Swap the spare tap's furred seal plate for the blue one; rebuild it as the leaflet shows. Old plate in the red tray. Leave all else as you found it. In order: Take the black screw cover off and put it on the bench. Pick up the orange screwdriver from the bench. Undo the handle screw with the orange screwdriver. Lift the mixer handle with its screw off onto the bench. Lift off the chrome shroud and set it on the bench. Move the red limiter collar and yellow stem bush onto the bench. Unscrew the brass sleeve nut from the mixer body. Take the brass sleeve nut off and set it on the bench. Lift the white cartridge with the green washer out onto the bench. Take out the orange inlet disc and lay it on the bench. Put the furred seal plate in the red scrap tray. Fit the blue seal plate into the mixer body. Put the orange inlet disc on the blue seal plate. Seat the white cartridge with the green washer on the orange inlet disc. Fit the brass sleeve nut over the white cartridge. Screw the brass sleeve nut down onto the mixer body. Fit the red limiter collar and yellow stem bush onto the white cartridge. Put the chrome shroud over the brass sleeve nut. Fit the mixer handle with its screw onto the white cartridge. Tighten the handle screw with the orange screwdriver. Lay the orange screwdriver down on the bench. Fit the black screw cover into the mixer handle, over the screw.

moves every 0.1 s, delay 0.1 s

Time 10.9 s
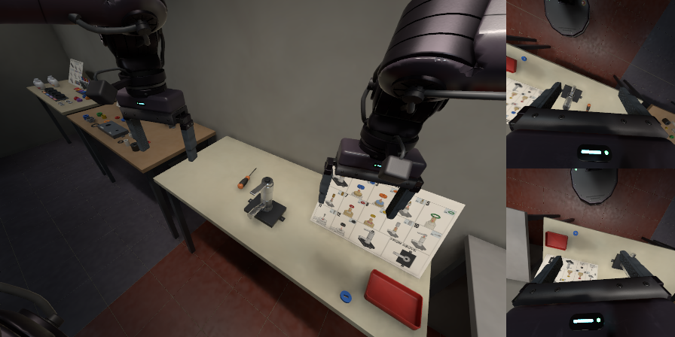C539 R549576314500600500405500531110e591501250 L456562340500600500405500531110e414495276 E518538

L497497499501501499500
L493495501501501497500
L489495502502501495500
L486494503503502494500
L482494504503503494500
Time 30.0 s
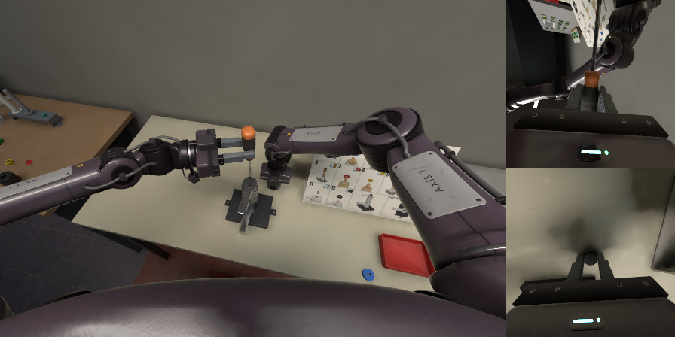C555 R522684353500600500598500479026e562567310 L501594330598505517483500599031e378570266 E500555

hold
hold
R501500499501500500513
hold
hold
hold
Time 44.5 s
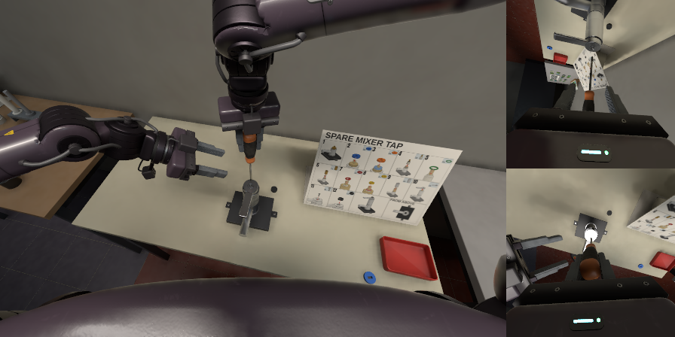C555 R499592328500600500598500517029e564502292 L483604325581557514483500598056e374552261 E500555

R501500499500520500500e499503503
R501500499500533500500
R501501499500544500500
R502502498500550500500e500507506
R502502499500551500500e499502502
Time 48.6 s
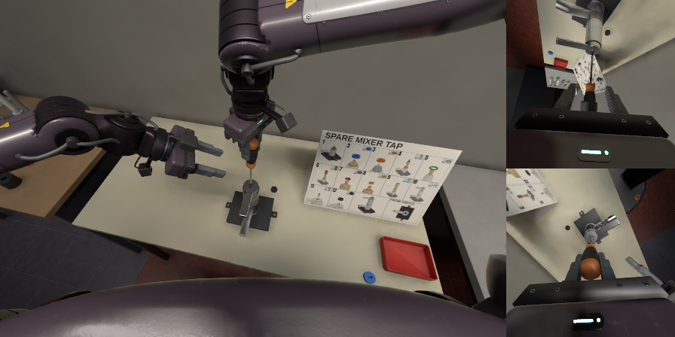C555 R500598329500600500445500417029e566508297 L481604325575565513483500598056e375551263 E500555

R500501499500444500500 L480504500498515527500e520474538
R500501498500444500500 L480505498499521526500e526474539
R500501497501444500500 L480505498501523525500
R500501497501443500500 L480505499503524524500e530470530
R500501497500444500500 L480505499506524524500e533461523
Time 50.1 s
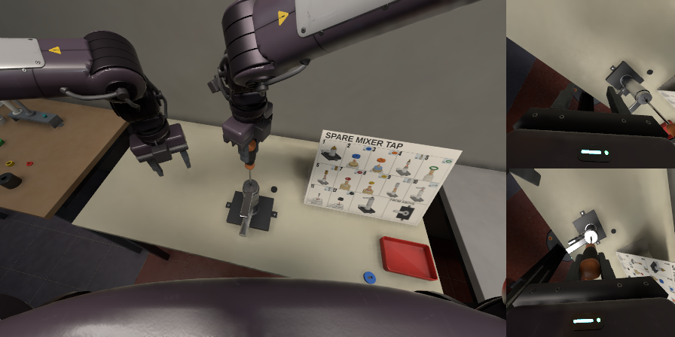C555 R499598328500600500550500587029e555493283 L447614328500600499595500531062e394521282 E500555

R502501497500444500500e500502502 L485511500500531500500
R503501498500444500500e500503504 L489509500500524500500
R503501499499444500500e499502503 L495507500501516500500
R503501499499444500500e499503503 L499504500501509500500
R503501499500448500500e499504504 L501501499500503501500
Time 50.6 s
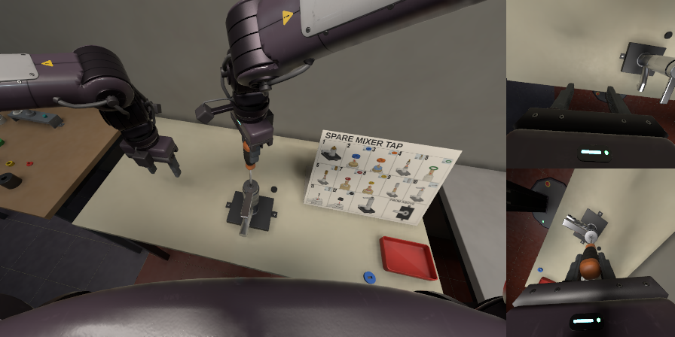C555 R500599328500600500448500586029e556492283 L440620329501600500598499481062e391524280 E500555

R502501499500468500500
R502500498499489500500
R501494498499501500500
R501489498500506500500
R501490498500510500500
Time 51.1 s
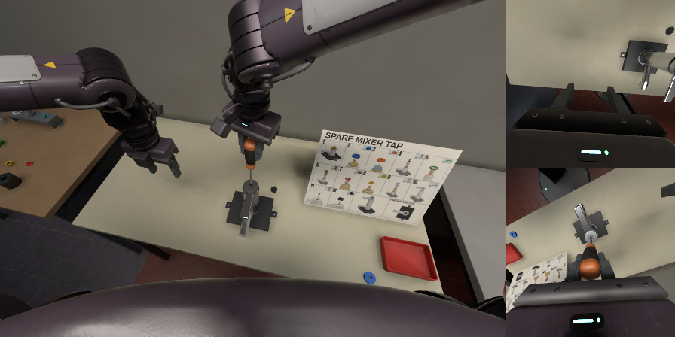C555 R500598328499600499414500551029e557492282 L440620329500600500598500478062e391524280 E500555

R501496498500517500500
R500499498500534500500
R500499498500550500500
R500499499500556500500
R500499499500558500500
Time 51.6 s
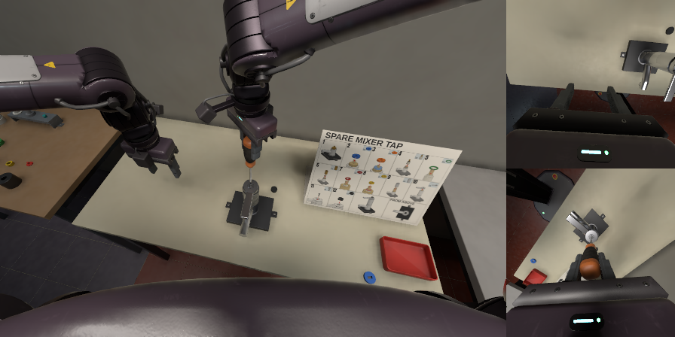C555 R500595328500600500452500588029e560495285 L440620329500600500598500478062e391524280 E500555

R500500498500558500500
R499500498500558500500
R499499499500558500500
R500499499500558500500e501512511
R501499500500558500500e500509508
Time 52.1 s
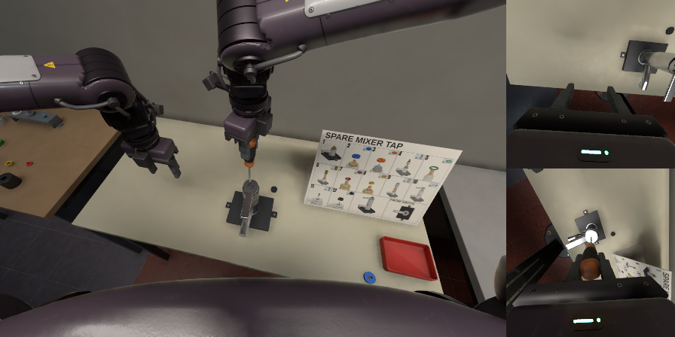C555 R499595328500600500557500582029e564502292 L440620329500600500598500478062e391524280 E500555

R501499500500558500500
R500500500500558500500e499511508
R501500500500558500500
R501499500500558500500e497504503
R502499500500558500500e496498499
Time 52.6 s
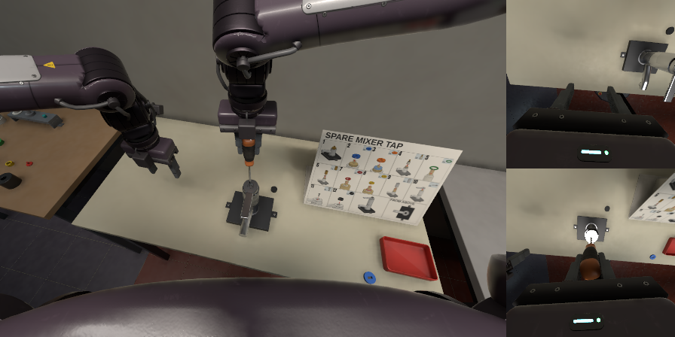C555 R499595329500600500599500485029e566508296 L440620329500600500598500478062e391524280 E500555

R502499499500558500500e497500501
R502499499500558500500e497500501
R503499499500558500500e498501501
R503499499500558500500e498501501
R503500499500558500500e499501501
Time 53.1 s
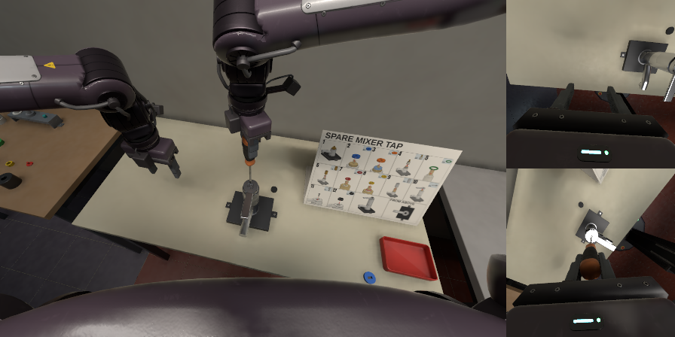C555 R499595329500600500530500405029e565507296 L440620329500600500598500478062e391524280 E500555

R503500499500555500500e499501501
R502502498500541500500
R501504498500525500500
R501503499500512500500
hold
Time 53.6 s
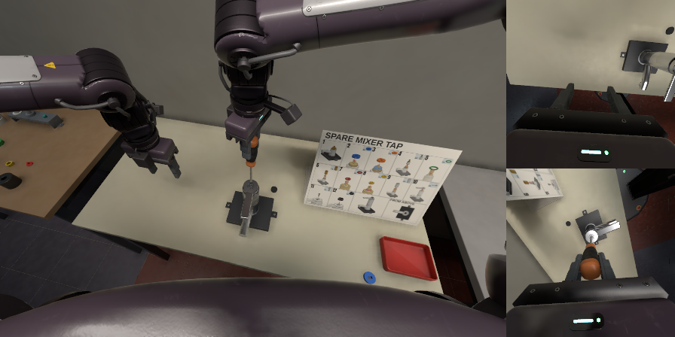C555 R500597329501600500448500414029e566509297 L440620329500600500598500478062e391524280 E500555

R501499498
hold
hold
hold
R501503499
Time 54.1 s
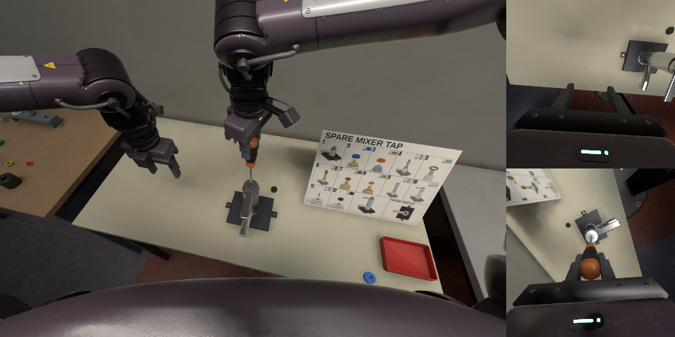C555 R500597329501600500446500416029e566509298 L440620329500600500598500478062e391524280 E500555

R501506499
R501505499
hold
R502501498
hold
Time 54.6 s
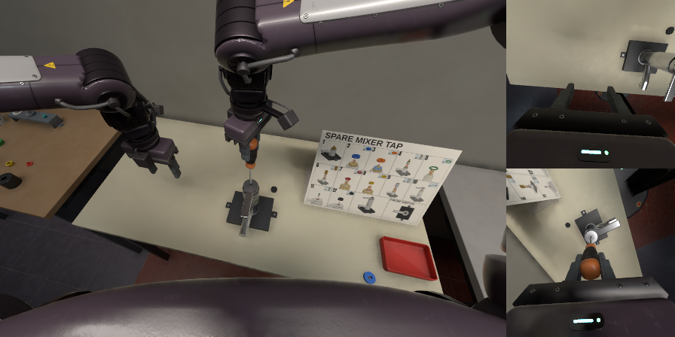C555 R500598329501600500446500416029e566510298 L440620329500600500598500478062e391524280 E500555

hold
R501501498500476500500e496494496
R501501498500452500500
R501501498500444500500e492488492
R501501498500443500500
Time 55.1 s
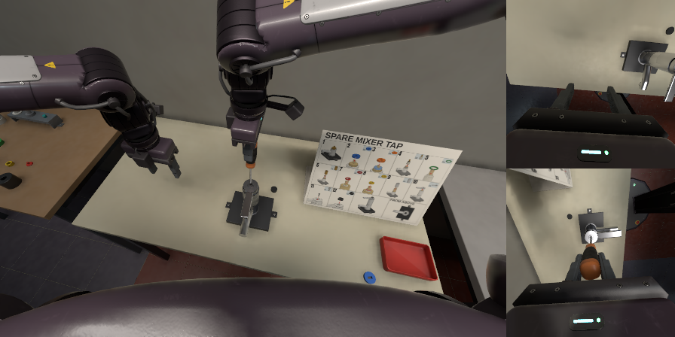C555 R499598329500600500489500401029e565507297 L440620329500600500598500478062e391524280 E500555

R501501498500443500500
R500501498500443500500e490488490
R500501498500443500500 L501499499
R501501497500442500500
R501501497500442500500e490488489
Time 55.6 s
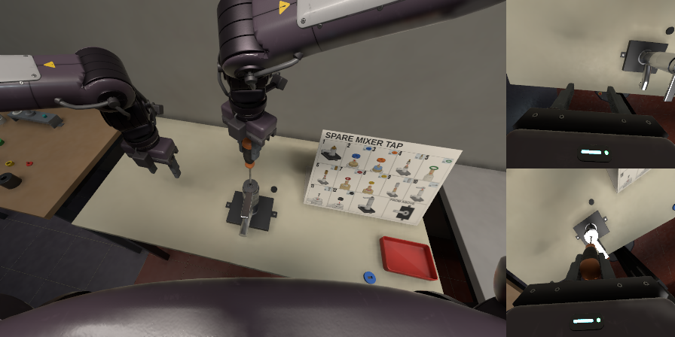C555 R499598329500600500582500443029e561500291 L440620329500600500598500478062e391524280 E500555

R501501497500443500500
R502501497500443500500
R502501497500443500500e488490488
R502501497500443500500e492493492
R502501497500443500500e496498497
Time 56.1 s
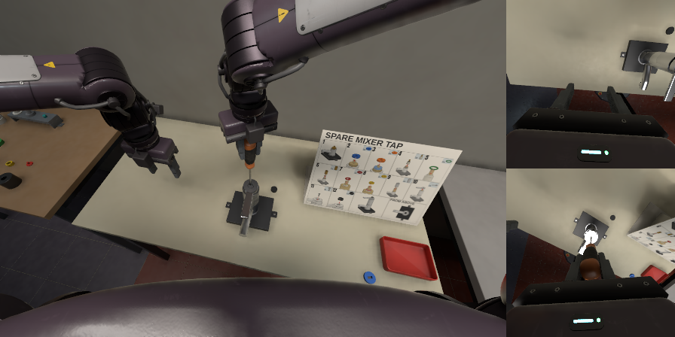C555 R499598328500600500588500547029e556494284 L440620329500600500598500478062e391524280 E500555

R502501498500443500500e498500501
R502501498500443500500e500502503
R503501498499443500500e500502503
R503501498499443500500e500503503
R502501498500443500500e499502502
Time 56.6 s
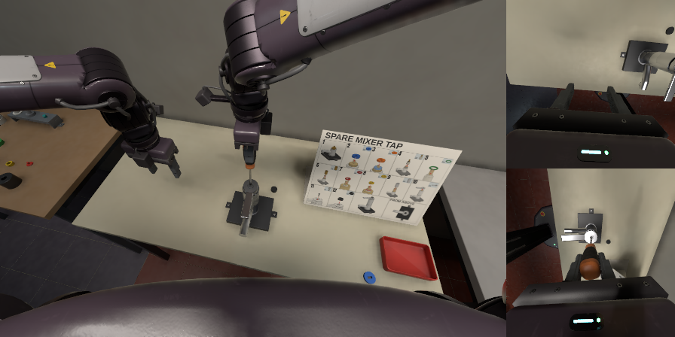C555 R500598328500600500500500600029e556493283 L440620329500600500598500478062e391524280 E500555

R502501498500444500500e498501502
R502501499499444500500e498502503
R502501499499447500500
R502501498500467500500
R502500498
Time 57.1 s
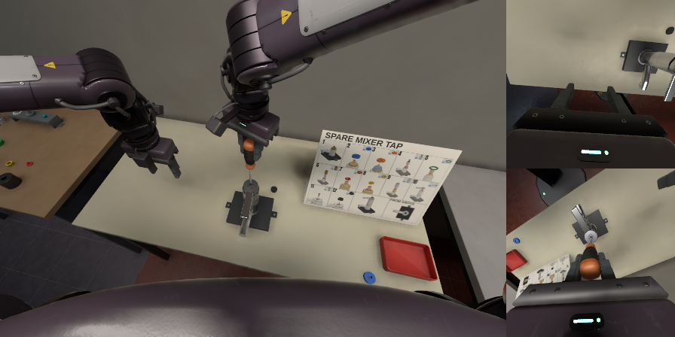C555 R500598328500600500415500553029e555492282 L440620329500600500598500478062e391524280 E500555

R501495498499501500500
R501489498499506500500
R501490499500511500500
R501495499500518500500
R501499498500534500500
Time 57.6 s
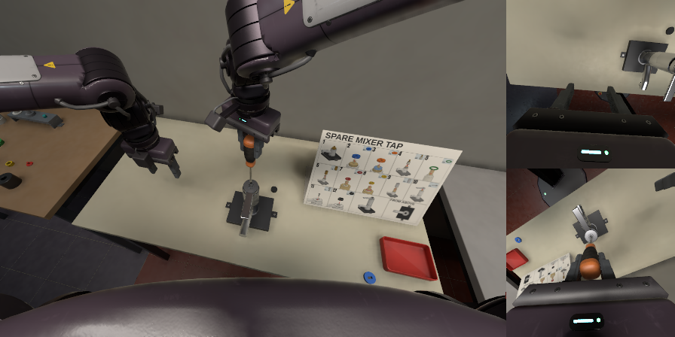C555 R500595328500600500420500561029e556491281 L440620329500600500598500478062e391524280 E500555

R500499498501549500500
R500499499501556500500
R500499498500558500500
R500500498500558500500
R500500499500558500500
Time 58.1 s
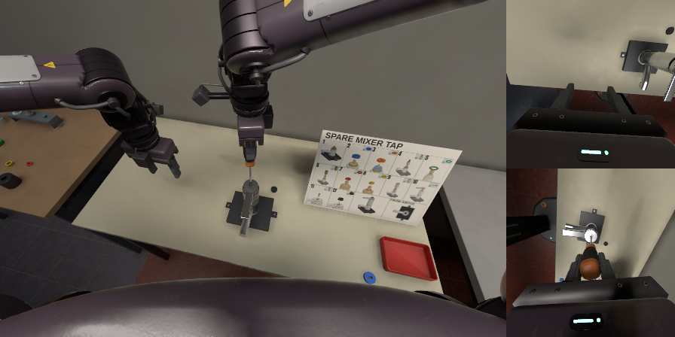C555 R499595328500600500505500600029e560496287 L440620329500600500598500478062e391524280 E500555

R500499499500558500500
R501499499501558500500
R501500499500558500500
R501499499500558500500e501509507
R501499500500558500500
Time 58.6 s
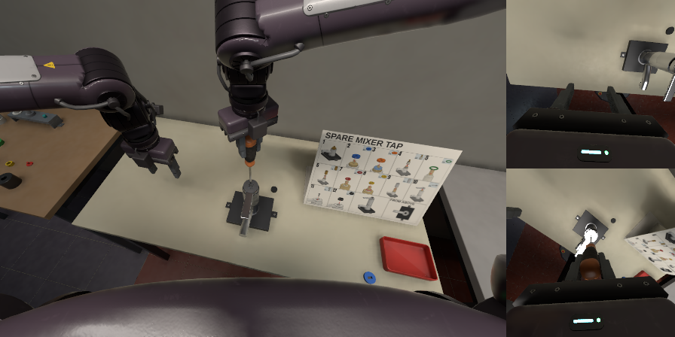C555 R499595328500600500592500540029e565504294 L440620329500600500598500478062e391524280 E500555

R501499499501558500500e500510508
R501500499500558500500e499505504
R502499500500558500500e498503502
R502499499500558500500e497500501
R502499499500558500500e499502502
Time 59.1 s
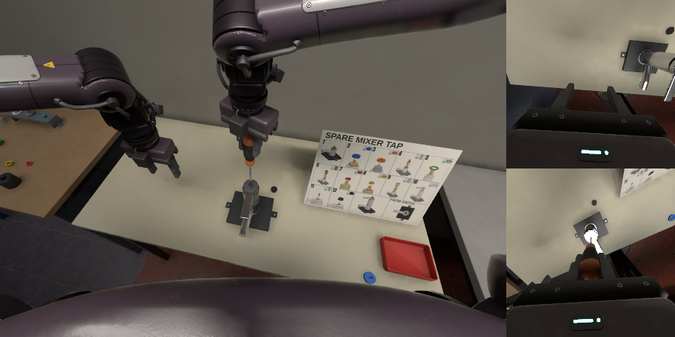C555 R499595329500600500576500435029e565507296 L440620329500600500598500478062e391524280 E500555

R502499499500558500500e498501501
R502500499500558500500e499502501
R502499499500558500500e499501501
R502500499500555500500e499501501
R502502499500541500500e498499500
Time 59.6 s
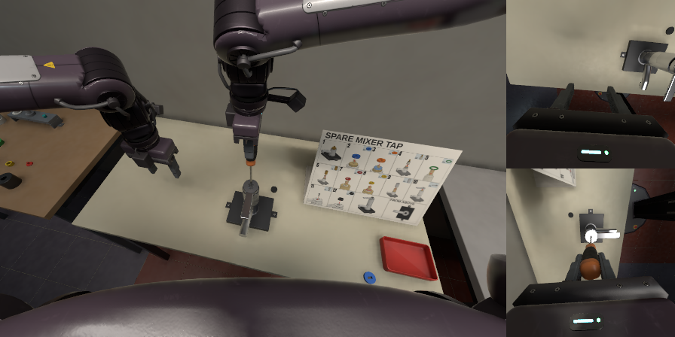C555 R500595329500600500476500403029e565507296 L440620329500600500598500478062e391524280 E500555

R501505498500525500500
R501507498500512500500
R501507499
R501504499
hold
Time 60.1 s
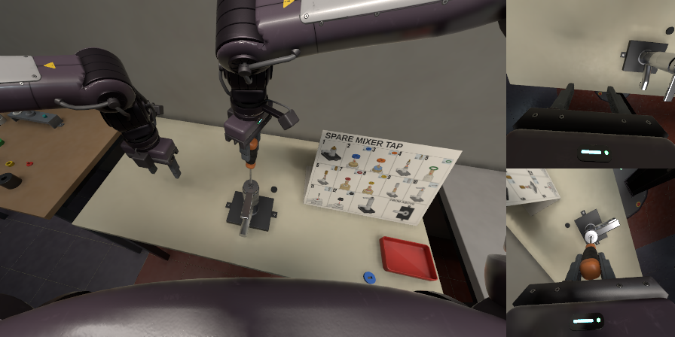C555 R500598329500600500446500416029e565509297 L440620329500600500598500478062e391524280 E500555

hold
R502501498500476500500e497495496
R502501498500452500500
R501501498500443500500e493488492
R501501498500442500500
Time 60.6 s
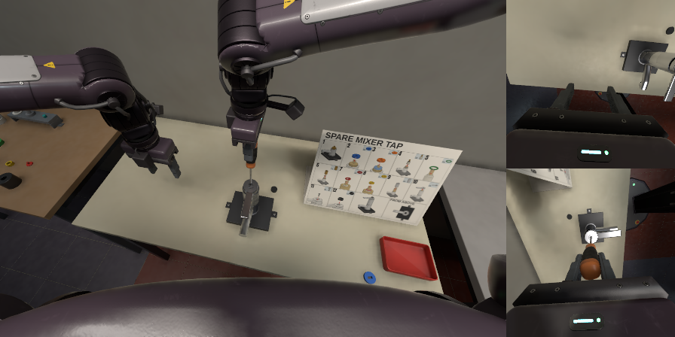C555 R500598329500600500488500401029e565506296 L440620329500600500598500478062e391524280 E500555

R501501498500443500500e490488491
R501501497500442500500
R501501497500442500500
R501501497500443500500e488489489
R501501497500442500500
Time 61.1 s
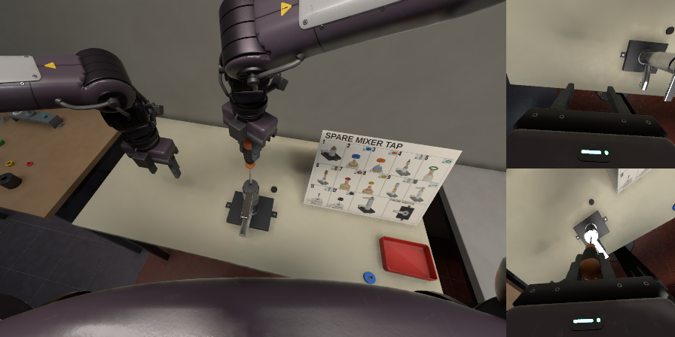C555 R499598329500600500582500443029e561499290 L440620329500600500598500478062e391524280 E500555

R501501497500442500500
R501501497500443500500
R502501497500443500500
R502501497500442500500e493496495
R502501498500442500500e496500499
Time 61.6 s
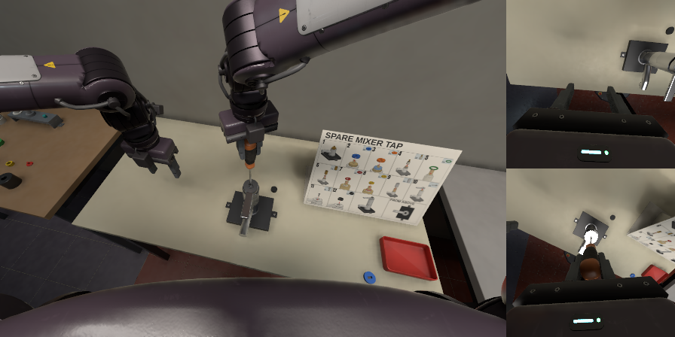C555 R499598328500600500589500546029e556493284 L440620329500600500598500478062e391524280 E500555

R502501498500443500500e498501502
R502501498500442500500e500502503
R502501498500442500500e499502502
R502501498500443500500e499502502
R502501498500443500500e500502503
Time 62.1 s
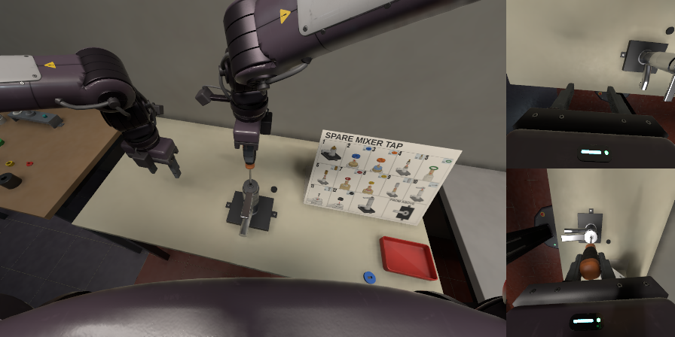C555 R499598328500600500501500600029e555492283 L440620329500600500598500478062e391524280 E500555

R502501499499442500500e499503503
R502501499499442500500e499503503
R502501498500446500500e499502502
R502501498500467500500
R502500498
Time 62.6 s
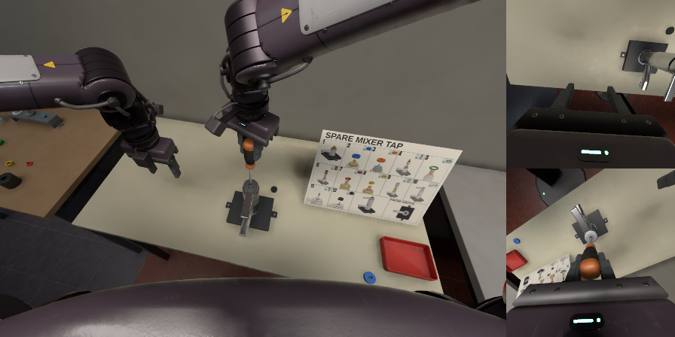C555 R500598328500600500416500554029e556492283 L440620329500600500598500478062e391524280 E500555

R502495498499500500500
R501489498499505500500
R501490499500510500500
R501495498500517500500
R500499498500534500500
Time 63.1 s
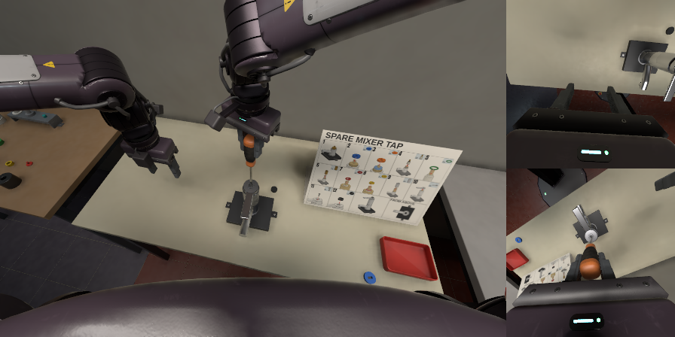C555 R500595328500600500420500561029e557492282 L440620329500600500598500478062e391524280 E500555

R501499499501550500500
R501500499500556500500
R500500499500557501500
R500499498500558500500
R500499498500558500500e504511512
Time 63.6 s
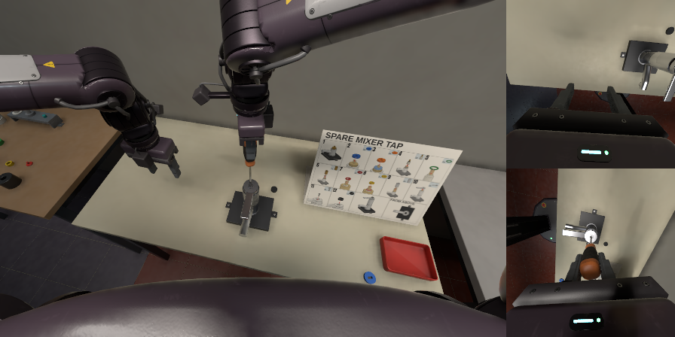C555 R499595328500600500505500600029e562497288 L440620329500600500598500478062e391524280 E500555

R500499498500558500500
R500499499501558500500
R501500499500558500500e502513510
R501499500500558500500e500509507
R501499500500558500500
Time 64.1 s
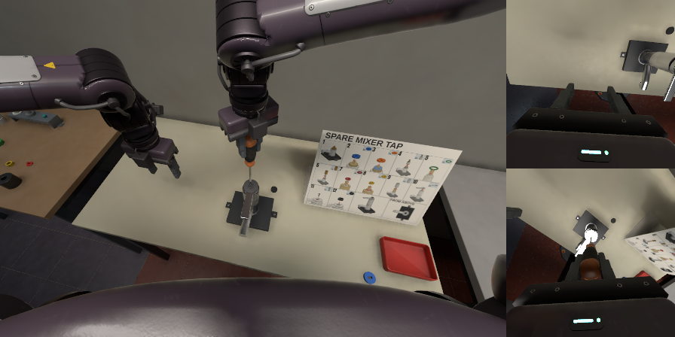C555 R499595328500600500592500540029e565504294 L440620329500600500598500478062e391524280 E500555

R501499499500558500500e501511509
R502500499500558500500e498504503
R502499499500558500500e497501501
R501499499500558500500e497501501
R502499499500558500500e497500500
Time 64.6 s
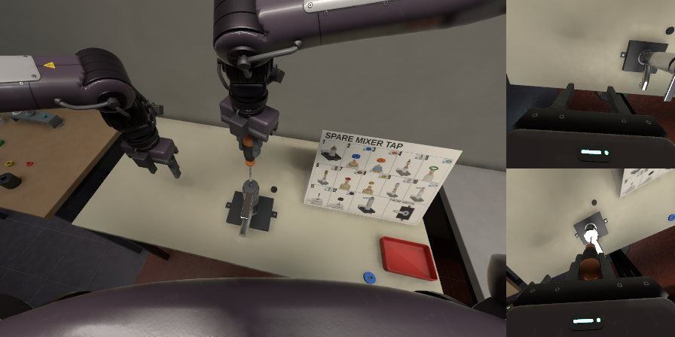C555 R499595329500600500576500435029e566507296 L440620329500600500598500478062e391524280 E500555

R502499499500558500500e498502501
R502499499500558500500e498500501
R502500499500558500500e499501501
R502500498500555500500e498500500
R502502498500542500500
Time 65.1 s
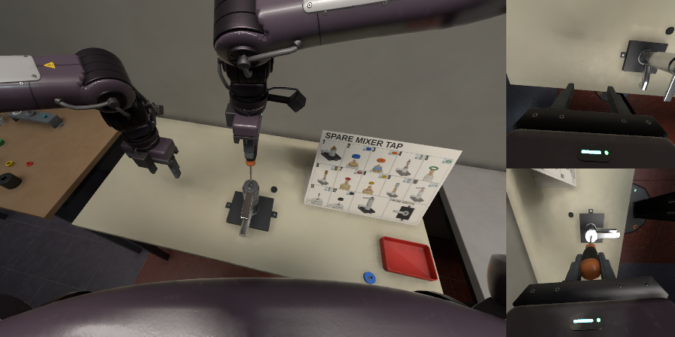C555 R500595329500600500476500403029e565507296 L440620329500600500598500478062e391523280 E500555

R501504499500525500500
R501507499500511500500
R501507499
R501505498
hold
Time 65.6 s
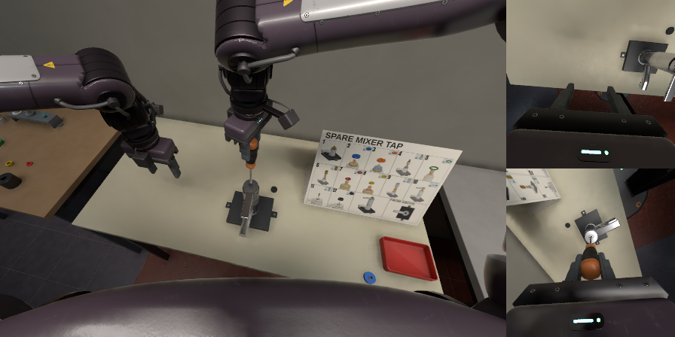C555 R500598329501600500446500416029e566509298 L440620329500600500598500478062e391524280 E500555

hold
hold
R502501499499476500500e496494496
R502501498499452500500
R501501498500444500500e493488492
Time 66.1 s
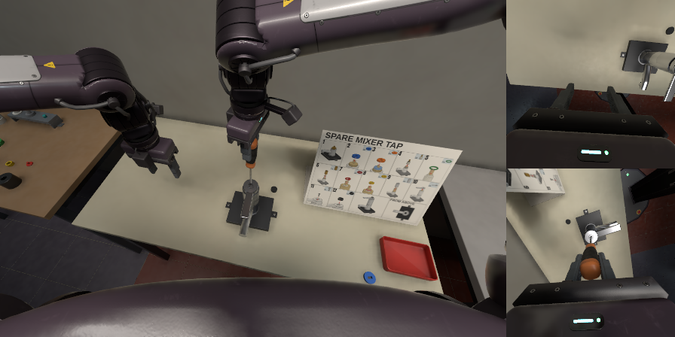C555 R500598329500600500468500405029e565508297 L440620329500600500598500478062e391524280 E500555

R501501497500443500500
R501501497500442500500e491488491
R501501498500442500500
R501501498500442500500
R501501497500443500500e489488489
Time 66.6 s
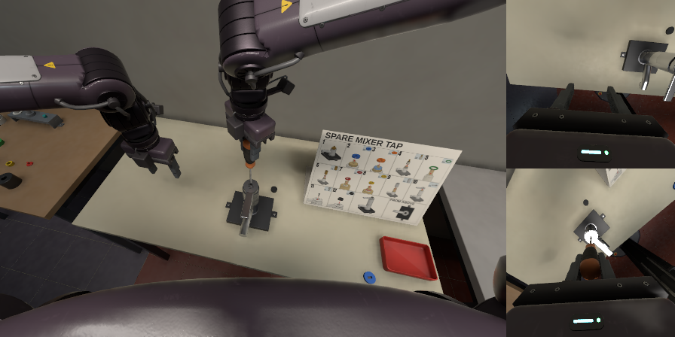C555 R499598329500600500569500427029e562501292 L440620329500600500598500478062e391524280 E500555

R501501497500443500500
R501501497500443500500
R501501497500443500500e488490489
R502501497500443500500
R502501497500442500500e493495494
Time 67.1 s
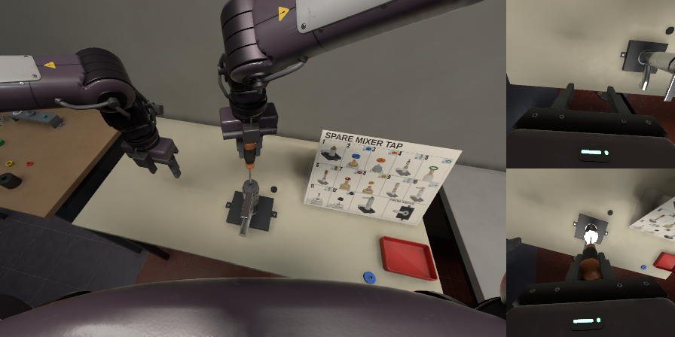C555 R499598328500600500597500526029e557494285 L440620329500600500598500478062e391524280 E500555

R502501498500442500500e497500499
R502501498500443500500e499502502
R502501498499443500500e499501502
R502501498499443500500e499502502
R502501498500443500500e501503503
